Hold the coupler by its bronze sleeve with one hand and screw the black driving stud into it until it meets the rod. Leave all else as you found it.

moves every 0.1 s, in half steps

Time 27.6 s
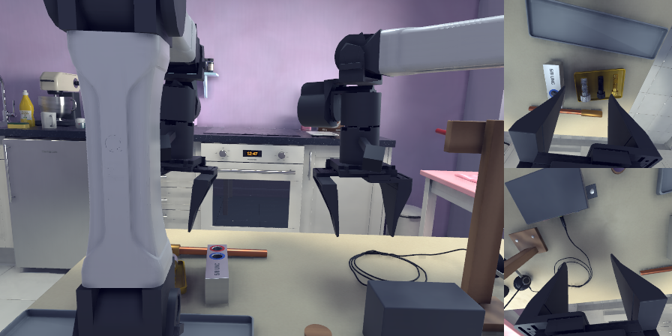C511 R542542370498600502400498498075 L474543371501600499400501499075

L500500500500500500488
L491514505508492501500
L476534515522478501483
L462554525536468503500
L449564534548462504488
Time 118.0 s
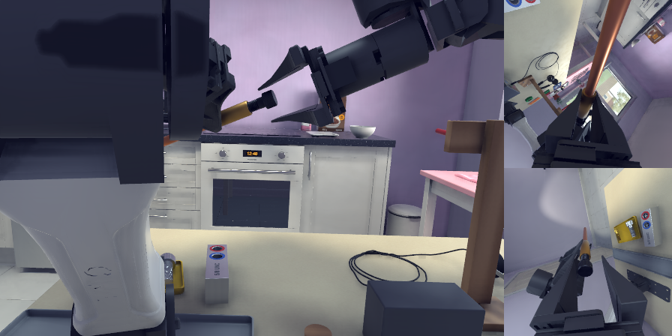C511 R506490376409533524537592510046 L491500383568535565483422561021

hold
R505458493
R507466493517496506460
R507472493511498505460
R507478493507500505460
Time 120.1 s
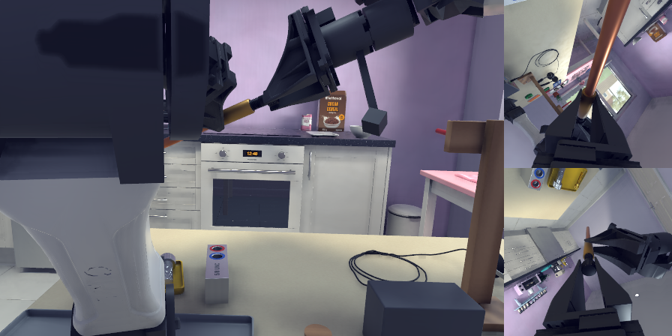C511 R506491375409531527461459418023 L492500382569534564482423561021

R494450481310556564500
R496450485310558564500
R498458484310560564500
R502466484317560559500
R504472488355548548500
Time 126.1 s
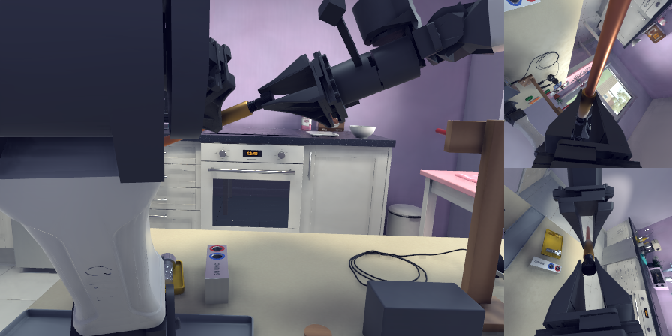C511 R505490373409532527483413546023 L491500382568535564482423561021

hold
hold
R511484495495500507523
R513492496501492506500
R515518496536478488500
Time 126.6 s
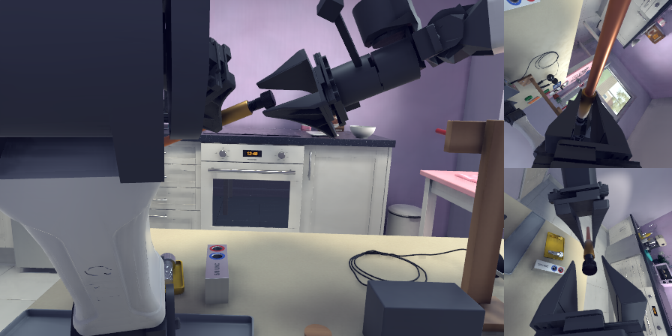C511 R505490373409532527485415550046 L491500383568535565482423561021

R515544494576462472500
R517550506620450457500
R516546518650444449500
R509532523670438447500
R507526521678432446500
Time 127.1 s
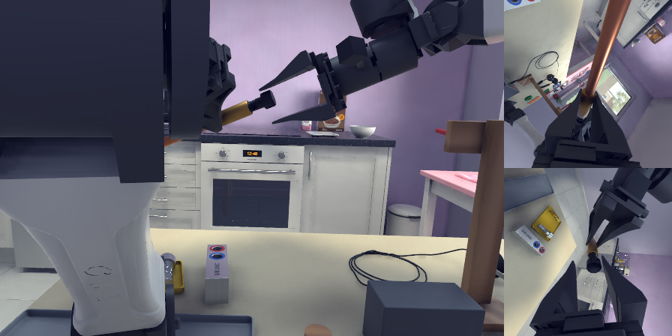C511 R507493374409532525463408485046 L491500382568535564482423561021

R507522525685432445500
R504516529687434443500
R500506528689434444500
R499496526691436444500
R499478524694440448500
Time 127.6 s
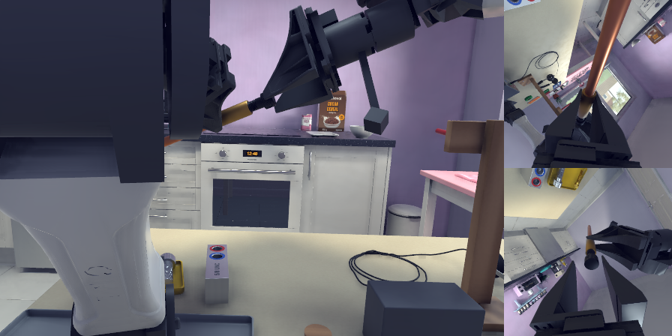C511 R507491376408530526467478408046 L491500382568535564482423561021

R499462524698442453500
R500454518697444455500
R500444512699442455500
R501440504699442457500
R499438496701442457500
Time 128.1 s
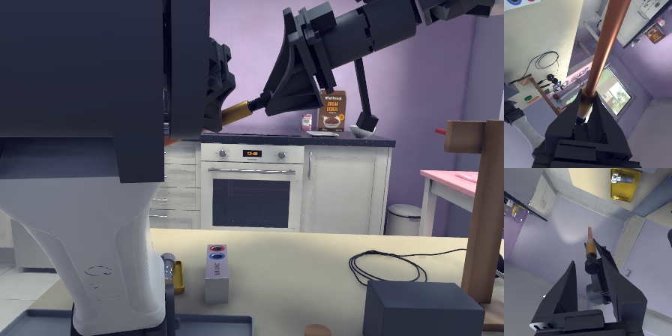C511 R505489377408530525505572431046 L491500382568535564482423561021

R499450490699440457500
R502466484691442458500
R502472486651454467500
R503470490607468480500
R501460492
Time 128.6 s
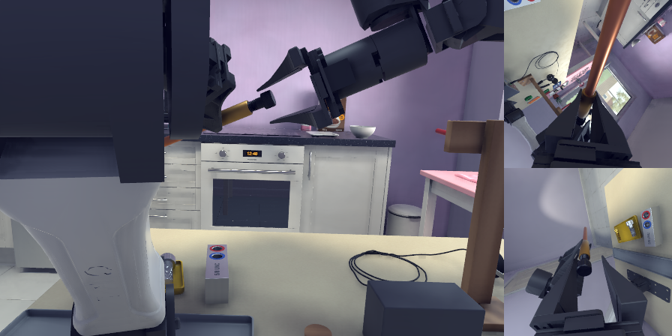C511 R505491376409533523536593511046 L491500382568535564482423561021

hold
R505456493526494505460
R507464493517498506460
R507472495511498505460
R507470495509498507477
R507476495501502506500
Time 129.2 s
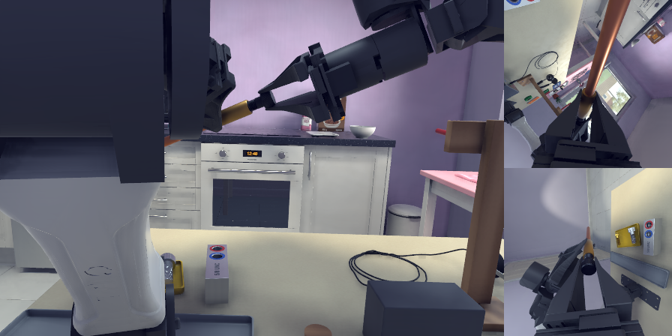C511 R505489376408532524537591521023 L491500383568535565482423561021

R512508502463518507500
R518538504416534511500
R518546500370550520500
R515546492337560527500
R512544487319566531500 L496446516
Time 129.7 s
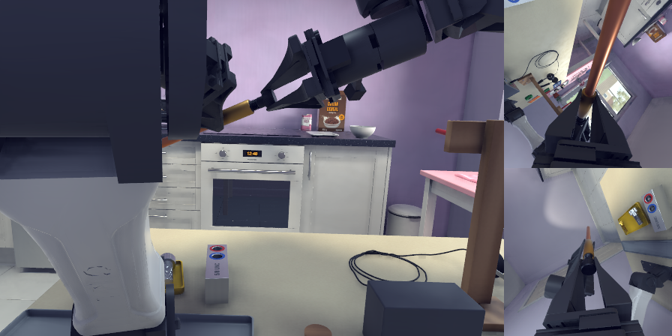C511 R505489376408531524525593474023 L492500382569534564482423561021

R510542481310568534500
R507538477306568537500
R501530474303568541500
R495516473302564547500
R489502474304560551500
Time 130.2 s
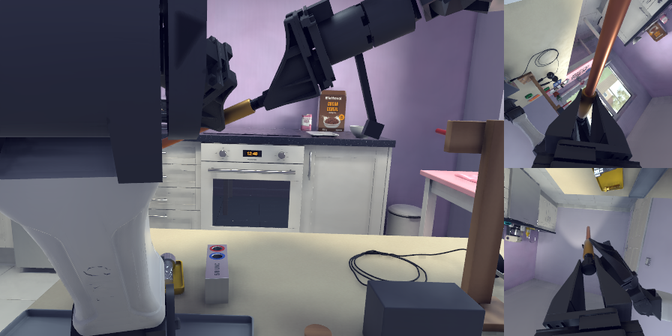C511 R506491376409531527483530406023 L492500382570534563482423561021

R485502474304560551500
R485502474304560551500
R489482472305556556500
R493462473307556560500
R495454477308554564500
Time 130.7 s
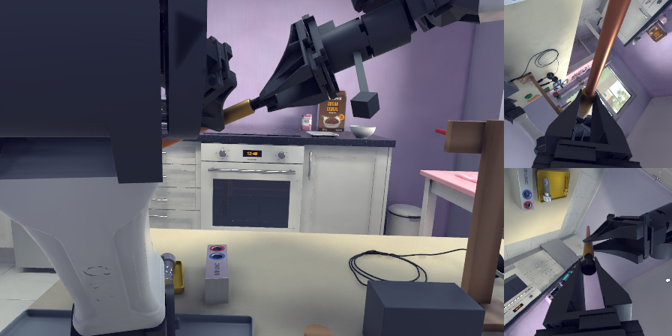C511 R505491375409531528458433438023 L492500382569534564482423561021

R496450481310556564500
R498458482310558562500
R500466482317558559500
R502470484355546548500
R504472488399532535500
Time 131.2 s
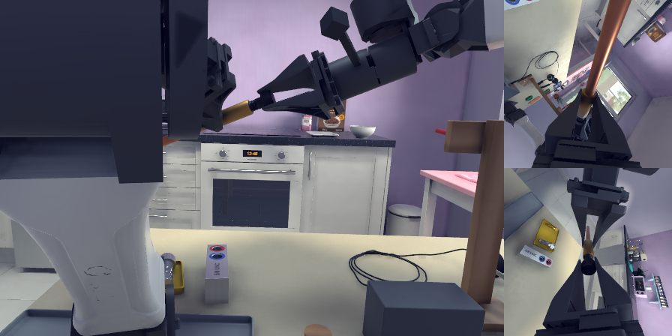C511 R504490373409531528478408532023 L492500383568535564483422560021

hold
hold
R509482493482502512523
R513492494495494507500 L496446516525502507500
R515518494531478492500
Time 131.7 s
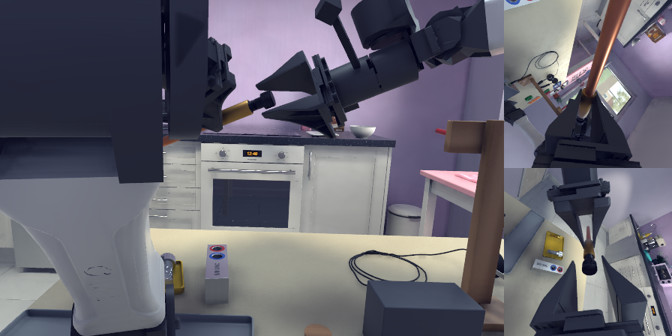C511 R505491373409532527485415550046 L492500383568535564482422561021

R517542492574462471500
R518546504618450459500
R516544516652444449500
R509532521670438447500 L496446516
R507526521679434444500
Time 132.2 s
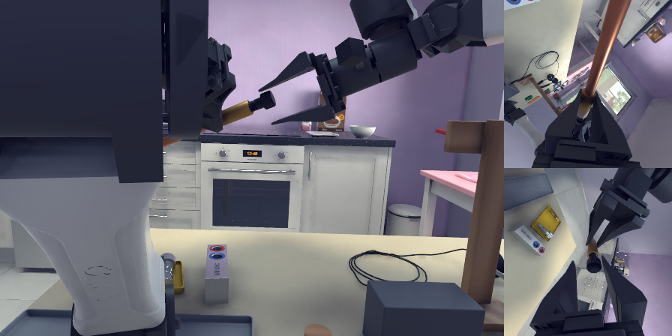C511 R506493374409532526464408485046 L492500383568535564482423561021

R507522523685434445500
R507514527687434443500
R505500523691434444500
R503484523692436446500
R501472524696440451500
